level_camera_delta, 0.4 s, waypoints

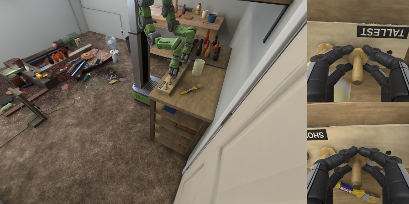R 175 646 868, 0 100 -4, 48 3 88, 0, tips 20 -7 143, 18 9 144, -18 16 146, -18 -19 146. L 306 652 1105, -2 100 -1, 47 2 88, 15, tips 19 15 145, 18 -16 145, -18 -14 145, -18 14 145. Base. Camera 1514, 1 75 66, 100 -1 0

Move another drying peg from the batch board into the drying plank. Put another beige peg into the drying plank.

R500501500t498505498i500489495m500481492r500521492 L499508499500500500485t498485494i503523490m503518492r503481492 B500500500
